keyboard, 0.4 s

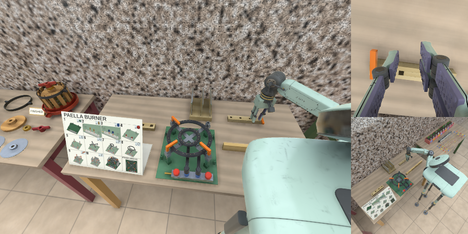R 446 663 623, 0 100 -1, -100 0 -2, 30. Base. Camera 785, -2 72 70, 100 3 0

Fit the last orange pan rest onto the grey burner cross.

> d60 f14 w44 e7
